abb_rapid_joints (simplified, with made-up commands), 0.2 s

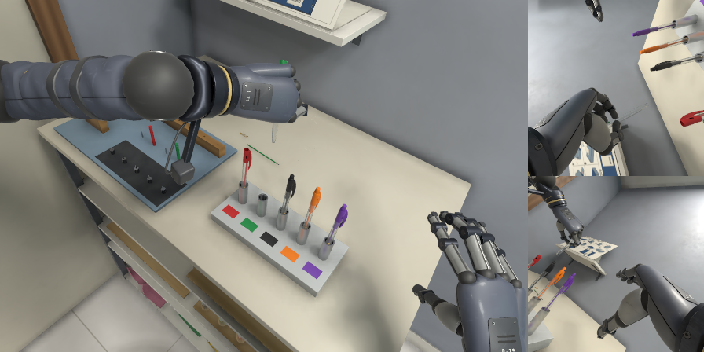R joints 11 61 -39 94 26 38 30, 542 -253 180, 67 60 -43, 32 29 90, 96, tips 15 -12 123, 21 106 124, 4 106 125, -13 107 122, -28 104 102. L joints 50 28 -64 118 0 -71 -10, 588 48 268, 82 35 -45, -41 91 -5, 0, tips 18 -36 106, 19 -55 108, 6 -44 65, -10 -43 58, -22 -41 53. Torso joints 816. Base. Camera 214 -182 553, 58 38 -72, 61 -79 8
T_ROB_R: MoveAbsJ [11.0,60.9,-39.0,93.8,26.0,37.7,29.8], v10, fine, tool0;
T_ROB_R: g_MoveTo 96.0;
T_ROB_R: Set_thumb [15.0,-12.1,123.1];
T_ROB_R: Set_index [21.1,105.7,124.2];
T_ROB_R: Set_middle [4.0,106.4,125.3];
T_ROB_R: Set_ring [-12.5,106.7,121.6];
T_ROB_R: Set_little [-28.2,104.4,102.2];
T_ROB_L: MoveAbsJ [50.1,27.7,-63.5,118.0,0.0,-70.6,-10.4], v10, fine, tool0;
T_ROB_L: g_MoveTo 0.0;
T_ROB_L: Set_thumb [17.6,-36.5,106.5];
T_ROB_L: Set_index [18.9,-55.4,108.4];
T_ROB_L: Set_middle [6.1,-44.2,64.7];
T_ROB_L: Set_ring [-9.7,-42.6,57.5];
T_ROB_L: Set_little [-21.5,-40.7,52.7];
Set_torso [815.8];
Set_base [0.0,0.0,0.0];

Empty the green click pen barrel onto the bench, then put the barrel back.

T_ROB_R: MoveAbsJ [11.0,60.9,-38.9,93.9,26.0,37.6,29.8], v10, fine, tool0;
T_ROB_R: Set_thumb [14.9,-12.0,123.1];
T_ROB_R: Set_index [21.1,105.6,124.3];
T_ROB_R: Set_middle [3.9,106.3,125.3];
T_ROB_R: Set_ring [-12.6,106.7,121.6];
T_ROB_R: Set_little [-28.2,104.3,102.2];
T_ROB_L: MoveAbsJ [48.4,31.7,-66.1,121.1,-4.2,-62.7,-12.6], v80, fine, tool0;
T_ROB_L: Set_thumb [18.5,-41.1,104.4];
T_ROB_L: Set_index [19.6,-52.0,106.4];
T_ROB_L: Set_middle [6.0,-44.2,64.6];
T_ROB_L: Set_ring [-9.8,-41.9,58.1];
T_ROB_L: Set_little [-21.4,-40.9,53.0];
Set_base [0.1,0.0,0.0];
